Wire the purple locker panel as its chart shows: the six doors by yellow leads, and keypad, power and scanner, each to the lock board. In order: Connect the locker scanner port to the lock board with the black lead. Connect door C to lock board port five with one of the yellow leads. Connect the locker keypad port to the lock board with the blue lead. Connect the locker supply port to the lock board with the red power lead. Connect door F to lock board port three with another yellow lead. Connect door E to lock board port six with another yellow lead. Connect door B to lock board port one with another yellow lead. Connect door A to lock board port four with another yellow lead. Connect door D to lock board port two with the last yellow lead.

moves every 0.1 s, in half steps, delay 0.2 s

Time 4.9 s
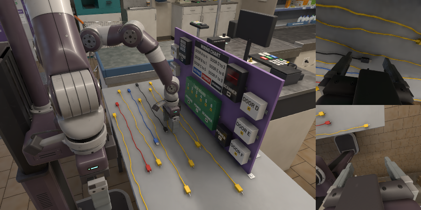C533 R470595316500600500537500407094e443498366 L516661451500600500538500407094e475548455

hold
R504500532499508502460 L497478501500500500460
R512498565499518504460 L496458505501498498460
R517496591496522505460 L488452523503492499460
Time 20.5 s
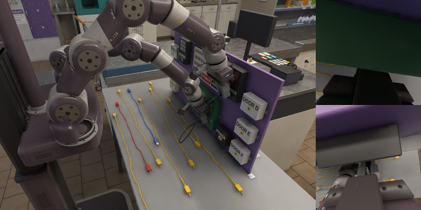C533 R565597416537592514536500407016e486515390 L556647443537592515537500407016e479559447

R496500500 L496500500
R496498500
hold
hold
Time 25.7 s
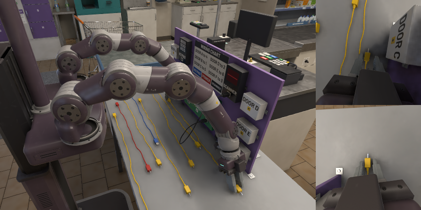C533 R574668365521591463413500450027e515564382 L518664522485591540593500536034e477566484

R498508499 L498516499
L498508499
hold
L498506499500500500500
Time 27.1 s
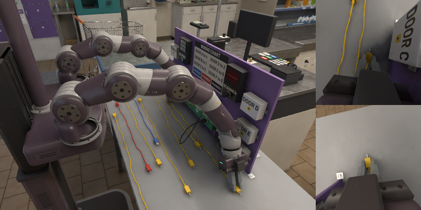C533 R573668365516590460407500463016e515566383 L518667522485590540593499536016e477569484

R447434494500484500500 L473458476488514504500
R431430485500474500500 L476466480481524505500
R423436478500468500500 L482472486478530506500
R418446473499466502500 L482474491476530506500
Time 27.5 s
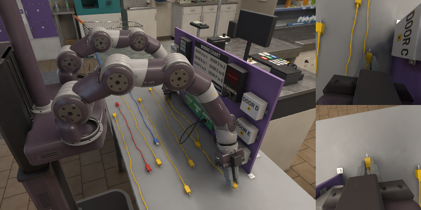C533 R568660365519591462410500457016e512554383 L515662518486592537595502531016e475560483

R415450481499466502500 L480476501476530501500
R413446495499466502500 L480476511477530497500
R418442521499466502500e431432500 L478476521478532495500e486484518
R428442544499466502500 L479478526481532493500
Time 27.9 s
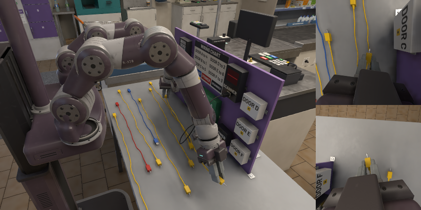C533 R551647361528591468423501436016e499535378 L511656516490597524599508508016e471551486

R440444564499466502500 L480478529483534489500
R449448574499466502500 L480478529486534488500
R454450581499464502500 L480478529490534487500
R460450583499464502500 L480478529493534484500
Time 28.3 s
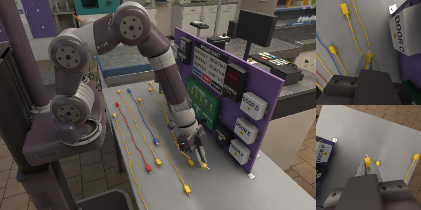C533 R536635369535590475441500419016e483522379 L507652521500599512599502483016e465544493

R465452587502464501500 L479476530498536484500
R468454591502466501500 L479476530500536483500
R473458595502464501500 L481476531504534484500
R478460597502464501500 L481476531509534484500
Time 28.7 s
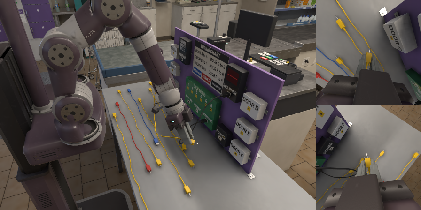C533 R528625386540590484463500407016e471513385 L503647528513599505591491459016e457539499

R484464599501464503500e487486512 L481474531512534486500e474474517
R491470602501464503500 L479476530516534487500
R505480605502464501500 L480478533518532488500
R518490604500464500500 L485482533519532490500
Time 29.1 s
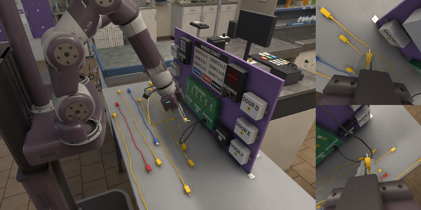C533 R523616407542591494487499401016e464507389 L499642535525597506577483438016e450534502

R531500601500464500500 L497492525520532493500
R541512596503464499500 L511506515521534496500
R551526583503466499500 L520514508521534496500
R555536567503466499500 L525518502519532497500
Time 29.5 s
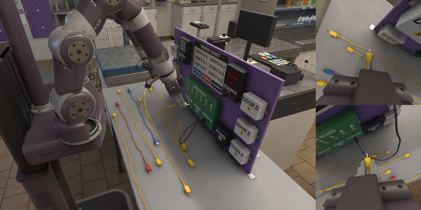C533 R527614428542591504513499401016e468509398 L497639542534593511559488420016e445532503

R549540544503476499500 L529522499513524499500
R538534524503486499500 L527524496509514499500
R522520509 L517514496504506500500
L505502498503502499500
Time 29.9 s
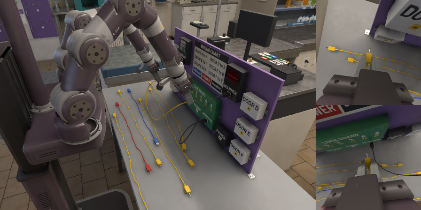C533 R537622443539591514534500406016e478517406 L502644543539591515539499408016e447538503

hold
hold
L499498497
hold
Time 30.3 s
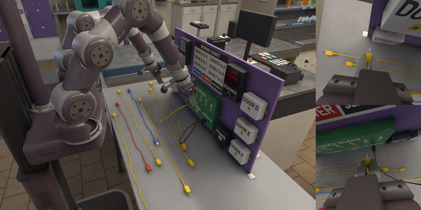C533 R540624444539591515536500407016e481519407 L504646543540590516537501407016e448541503

R501500498 L500498496
R501500496 L500498494
hold
hold
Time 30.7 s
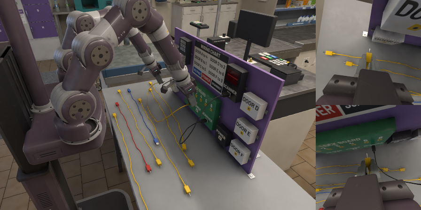C533 R541624444539591515536500407016e481519407 L505646543540590516537500407016e448541503

hold
R504508500 L513506479
R513518501 L526516463
R520522504 L534520458
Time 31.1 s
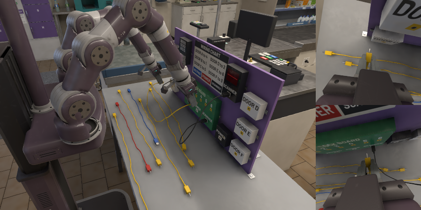C533 R541624444539591515536500407016e482519407 L505646543540590516537500407016e448541503

R526518506 L536516465
R526510506 L530508480
R521504506 L523502492
R509500504
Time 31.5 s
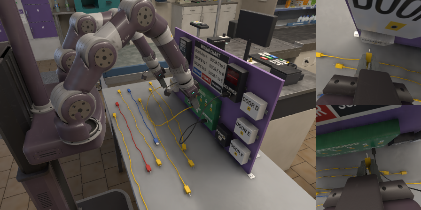C533 R545629445539591515536500407016e485524409 L511650535539591516537501407016e454543500

L501498498
hold
hold
R499498497
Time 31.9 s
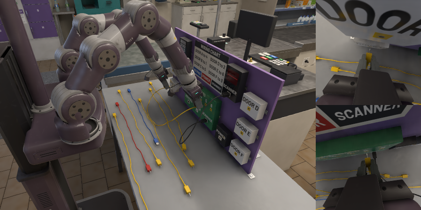C533 R548630447539591515536500407016e487525410 L515650535540590516537500407016e456544500

hold
hold
hold
L496496499
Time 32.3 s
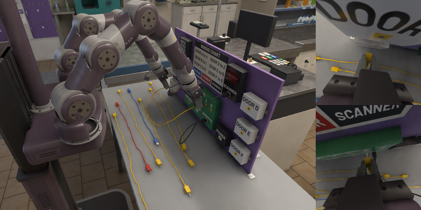C533 R548629446539591515536500407016e487525410 L515650535540590516537500407016e456544500

hold
L498498499
hold
R501498498
R503498499 L502498501
R504498500 L504500501
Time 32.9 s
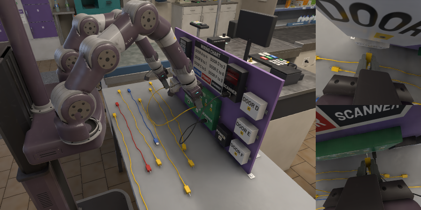C533 R548629446539591515536500407016e487525410 L515650535540590516537500407016e456544500

R506500500 L506500500
R508500501 L508498501
R510498502 L508496501
R514498503 L511498504
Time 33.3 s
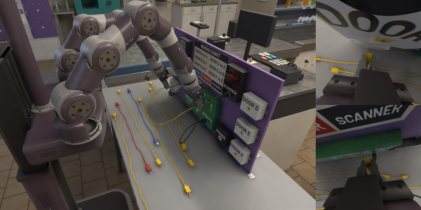C533 R549630447539591515536500407016e488526410 L516651535540590516537500407016e457545500

R517500505 L517498507
R521500506 L522498509
R525500508 L526500510
R530500510 L532500513
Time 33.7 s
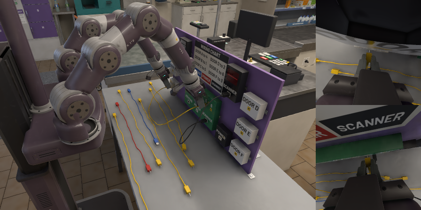C533 R551629447539591515536500407016e489527410 L517650536539591515536500407016e459545501

R536500512 L539500516
R535500514 L537500515
hold
R530500510 L530500512
